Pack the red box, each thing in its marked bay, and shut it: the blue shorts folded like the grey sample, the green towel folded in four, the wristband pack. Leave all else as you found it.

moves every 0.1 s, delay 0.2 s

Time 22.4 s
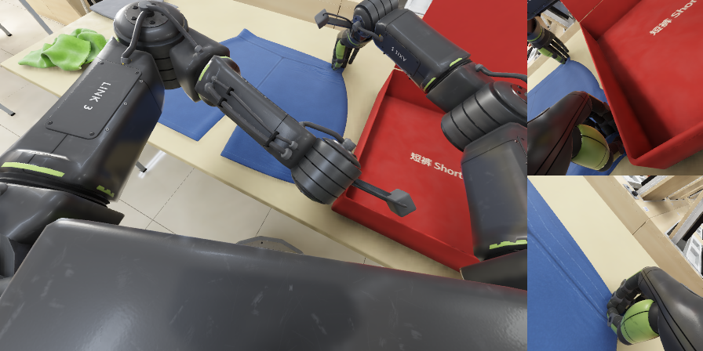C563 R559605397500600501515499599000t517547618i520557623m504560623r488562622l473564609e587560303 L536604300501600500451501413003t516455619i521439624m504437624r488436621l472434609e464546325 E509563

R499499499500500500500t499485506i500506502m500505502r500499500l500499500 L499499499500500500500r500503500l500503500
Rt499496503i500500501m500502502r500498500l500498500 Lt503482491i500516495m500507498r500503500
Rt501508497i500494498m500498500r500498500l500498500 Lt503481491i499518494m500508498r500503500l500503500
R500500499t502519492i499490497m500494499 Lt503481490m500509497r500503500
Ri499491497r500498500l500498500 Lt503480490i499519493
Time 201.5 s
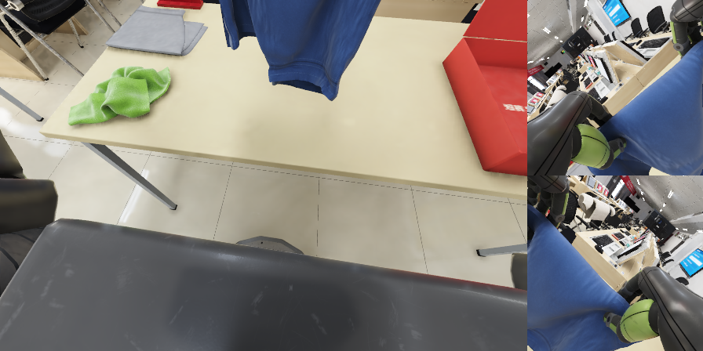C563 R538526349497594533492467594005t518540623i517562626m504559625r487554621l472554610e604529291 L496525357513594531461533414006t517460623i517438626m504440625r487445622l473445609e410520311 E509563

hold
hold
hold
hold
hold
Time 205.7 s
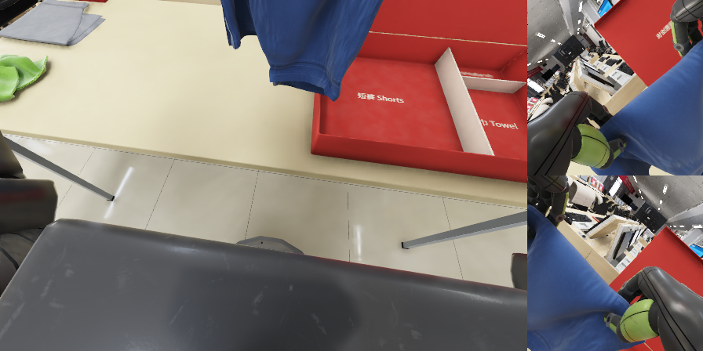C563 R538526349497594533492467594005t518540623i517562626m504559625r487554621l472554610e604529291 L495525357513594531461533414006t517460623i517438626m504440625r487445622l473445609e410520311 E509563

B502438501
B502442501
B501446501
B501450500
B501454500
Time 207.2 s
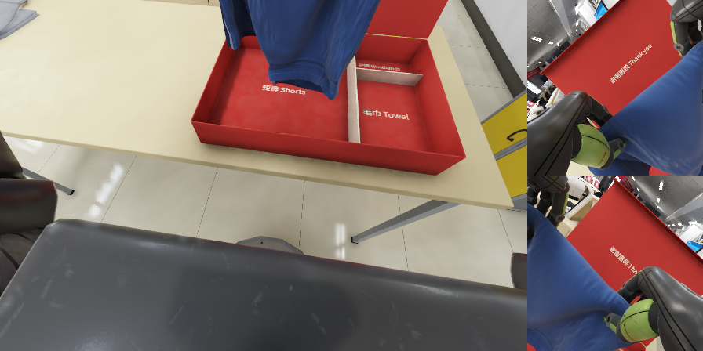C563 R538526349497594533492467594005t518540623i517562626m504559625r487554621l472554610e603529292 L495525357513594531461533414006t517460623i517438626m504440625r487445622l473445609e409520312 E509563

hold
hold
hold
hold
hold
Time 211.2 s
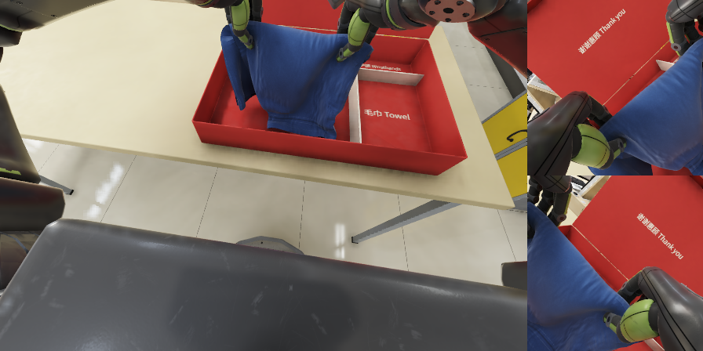C563 R539559344498597524492476597005t518540623i517562626m504559625r487554621l472554610e610546289 L496558351510597522459524412006t517460623i517438626m504440625r487445622l473445609e405534313 E509563

R502520510497500499500 L502521510498500501500
R501519511496500500500 L502519511497500502500
R502519513496501500500 L502518513496500502500e505504504
R503518514496501500500 L502518514496500502500
R503517515496500500500 L502517515497500501500
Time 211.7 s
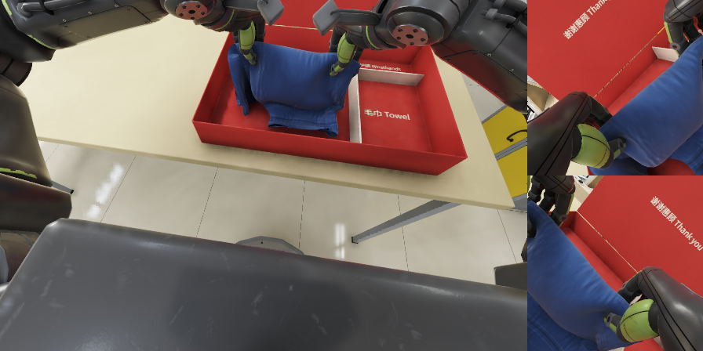C563 R539571350499598518492482598005t518540623i517562626m504558625r487554621l472554610e610552289 L497570357508598517459519411006t517460623i517438626m504440625r487445622l473445609e408540315 E509563

R503517517496500500500 L503517516497500501500
R502517518496500500500 L503517518496500502500
R503515519496500500500r501496499 L503516519496500502500
R503512518497500499500 L503513518497500501500i502524490
R503510515497500499500 L503510515498499501500
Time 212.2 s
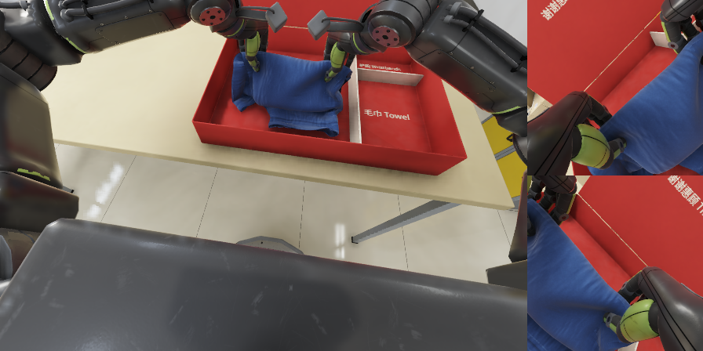C563 R541582359499600509492491599005t518540623i517561626m504558625r487554621l472554610e607557291 L499581367504600509458510410006t517461623i517438626m504441625r487445622l473445609e412543318 E509563

R502507511 L502507511498499501500
R502504507499501500500 L501504507499500501500
R501501503r500496498 L500501503
hold
Ri503475490
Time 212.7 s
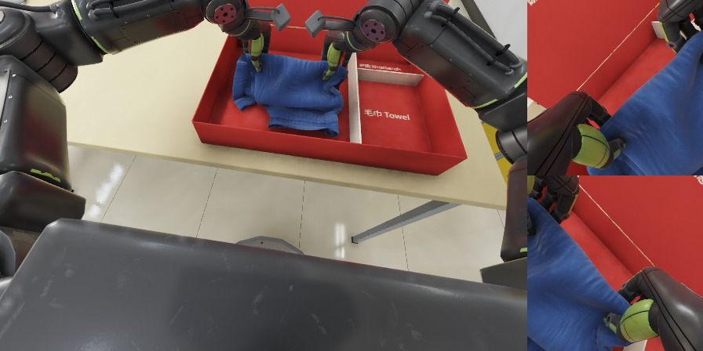C563 R542587366500600505492495600005t518540623i517561626m504558625r488553621l472554610e604558293 L500586374502600505458505409006t517461623i516438626m504441625r487446622l473445609e417546320 E509563

Lm500511495
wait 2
R502499502 L500499502
R502499506 L501499506
R502499510e498496502 L502500510
R503499513501500500500 L502500513
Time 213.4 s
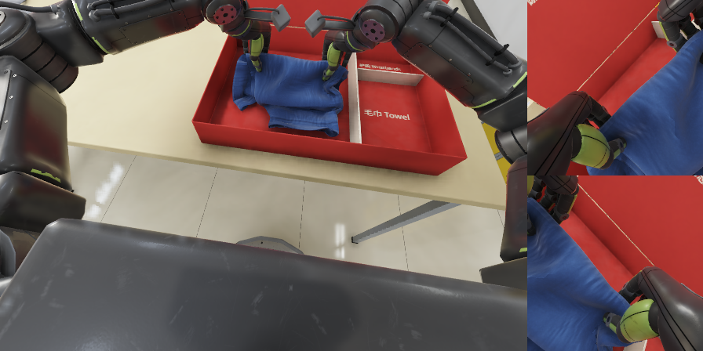C563 R542587366500600505492495600004t518540623i516561626m504558625r487553621l472554610e603558294 L500586374502600505458505409006t517461623i516438626m503441625r487446622l473445609e417546320 E509563

R504500516 L503501515
R504502517 L503501517501499500500
R504503518501500501500 L503502517
R503503518 L503503517e512501504
R503503518 L503505518501500499500e512501504
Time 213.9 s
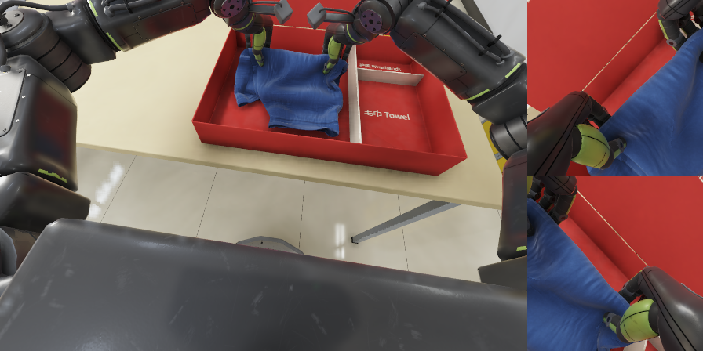C563 R544588374500600506492494600005t518540623i516561626m504558625r487553621l472554610e601557296 L501587382502600505458506409006t517461623i516438626m503441625r487446622l473445609e422547322 E509563

R503505518 L503506518
R503507518 L502508518
R503508517 L502509516
R502510513 L502511513
R502512509 L502512509500500501500
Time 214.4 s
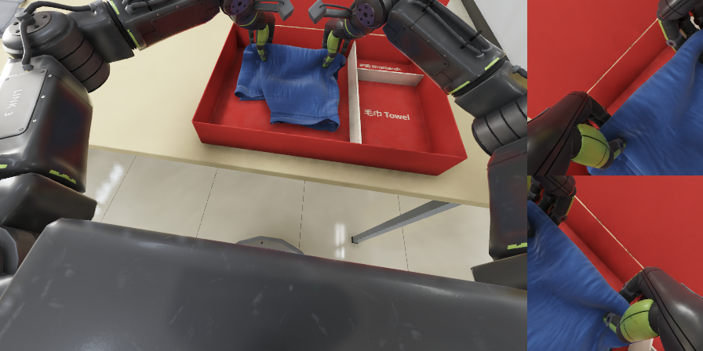C563 R546591385499600506492494599005t518540623i516561626m504558625r487553621l472554610e596558298 L503590392503600506458507409006t517461623i516438626m503441625r487446622l473445609e428548324 E509563

R501513506 L501513506499500501500
R501512504500501500500 L500513504
R501510502499501500500 L500510502
R500507500 L500507500
hold
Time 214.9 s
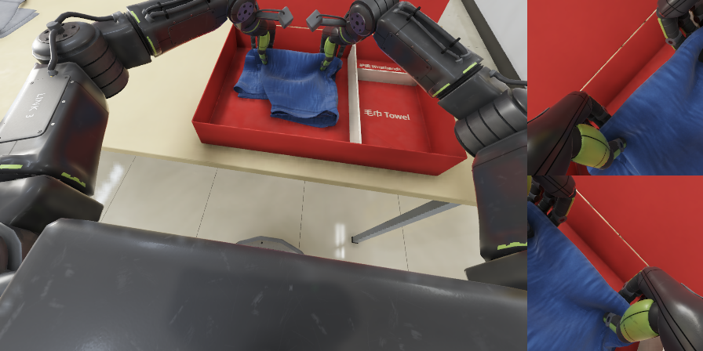C563 R547598390499600506492494600005t518540623i516561626m504558625r487553621l472554610e592561300 L504597397502600505458506409006t517461623i516438626m503441625r487446622l473445609e432552325 E509563

L500501499499499500500
hold
R501502499
hold
hold
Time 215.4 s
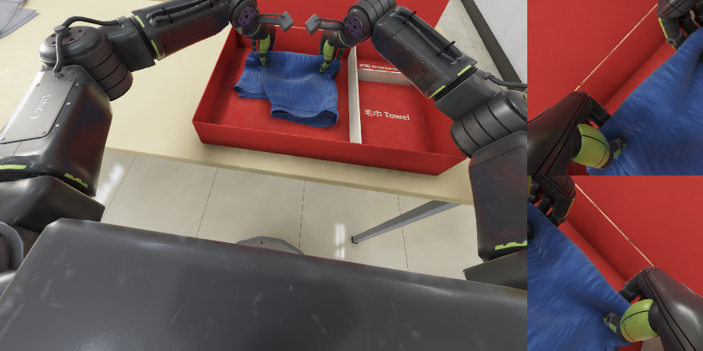C563 R547600390499600506493494600004t518540623i516561626m504558625r487553621l472554610e592562300 L504599398503600505459505409005t517460623i516438626m503441625r487446622l473445609e433553325 E509563

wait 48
R500499499500500500500 L500499499
hold
hold
hold
R500499499 L500499499
hold
hold
R500499499
hold
R500500499t502531484i504477491m500491496r501498499 Lt503470485i504523491m501510496
R501501499t500519492i504483494m500494498r500501500l500502500 L500500498501500500500t501482493i504517495m501507498r501499500l500498500
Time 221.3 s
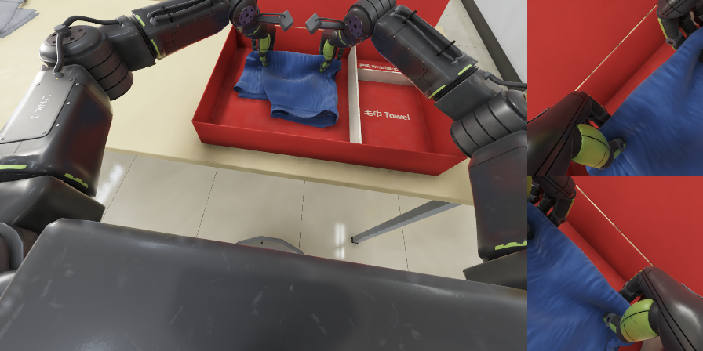C563 R547599391499600506492494600005t518540623i516561626m504558625r487553621l472554610e592562300 L505598398502600504459505409006t517460623i516438626m503441625r487446622l473445609e433553325 E509563

R501501498500500499500t497500499i503495498m500501500r500507501l500508500 L500501498t499500500i504506498m501500499r501494500l500494500
R500500498501500499500t495493501i500500499m500504500r500508500l500507500 L500500498501501500500t497507501i502500499m500498499r500493499
Rt494489501i500504499m500506500r500510500l500506500 L500500498501501500500t497510501i502497499m500495499r500491499l500493500
R500499499t495491500m500506499r500508500l500507500 L500499498t497508501i501496500m500495500l500492500
R500498499501500500500t497490500i500506499m500506500r500506500l500508500 L500498499501500500500t498509500i501494500m500494500r500494500l500492500
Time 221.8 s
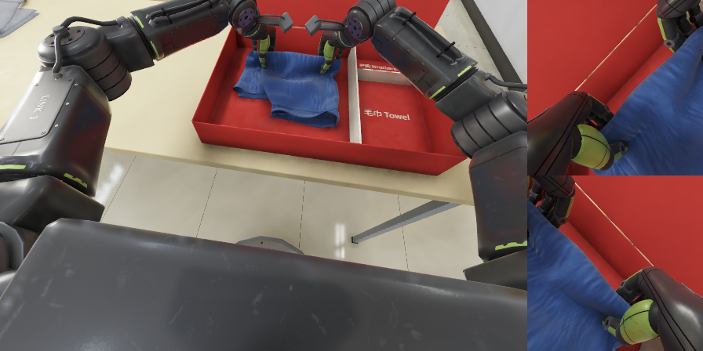C563 R547600390500600506492494600013t517534624i521562626m504561625r488561622l472561610e592562300 L504599398503600506458506409013t516467624i520438625m504438625r487439622l472440609e433553325 E509563

R500497499m500503500 L500497499502500500500t499507500l500494500
R500497499501500500500t500495500i500506499m500503500r500503500l500505500 L500496499i500494499m500496500r500496500l500495500
R500497500501500500500t501499500i500502500 L500497499501500499500t501501500m500498500
R500497500501500500500t501498500i500503501m500504500r500504500l500505500 L500497500501500499500t501502500i500496500m500497500r500496500l500495500
R500497500501500500500t501499500i500501501 L500497500t501501500i500499501
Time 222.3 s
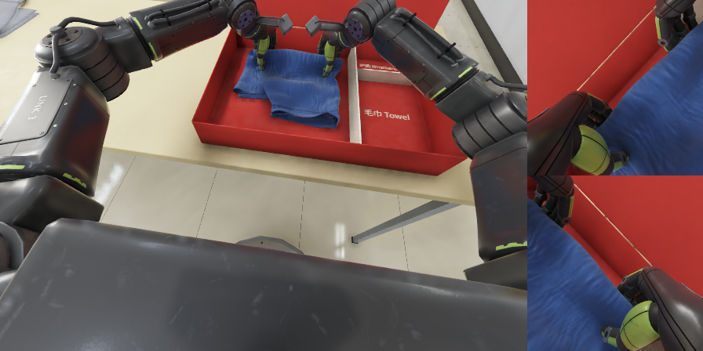C563 R547600390500600507493493599030t514523624i521569625m504568625r487569622l472570610e592562300 L504598398503600507458508410030t514477624i522431625m504432625r487432621l472430609e432553325 E509563

R500497500502500500500t501496500i500503500m500505500r500504500l500505500 L500497500501500500500t500504500i500498501m500496500r500495500l500495500
R500497500i500502500r500503500 L500497500t500503500r500497500
R500497499 L500497500501500500500
Rt500499500
hold
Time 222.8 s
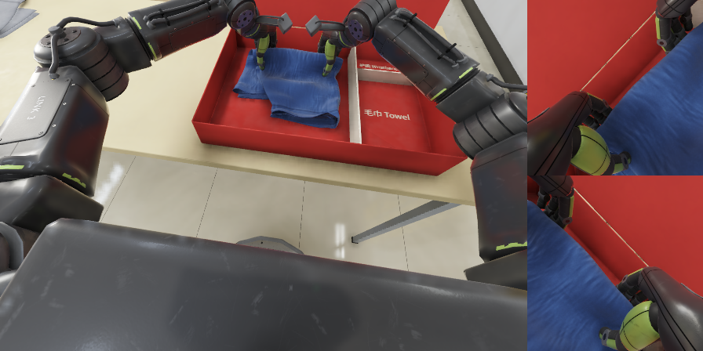C563 R547599391500600510493490599039t515520624i521574625m504574625r487574622l472577610e593562299 L505597398503600509458509410039t515480624i521426626m504426625r487425621l472423609e432553325 E509563

hold
R501497502501500500500i500501500r500501500 L500497501501500499500i500499500m500499500r500499500
R501494504503500500500t500498500i500502500m500502500r500502500l500502500 L500494504502500499500t500502500i500498500m500498500r500498500l500498500
R500490506504500501500 L499491507503500498500
R500486507505500501500t500497500i500502500m500502500r500502500l500503500 L500487508504500497500t500503500i500498500m500497500r500498500l500498500
R501483505505500500500 L499483506504499498500r500498500
